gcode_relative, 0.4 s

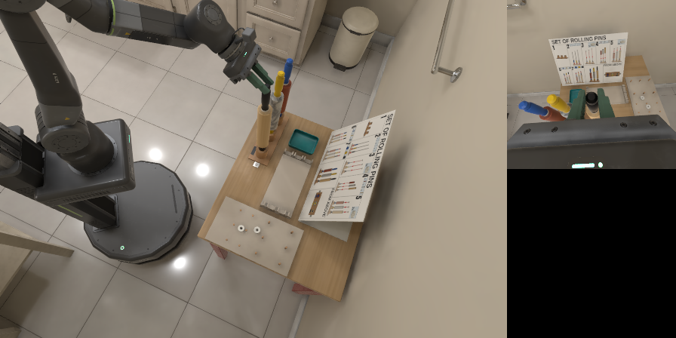R 639 -47 432, 61 -45 -65, -60 -80 0, 20. Base. Camera 454 -541 1092, 13 36 -92, 97 -24 4

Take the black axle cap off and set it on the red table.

G91 G1 X-2.9 Y1.7 Z22.2 A0.8 B0.8 C0.0 S0.0
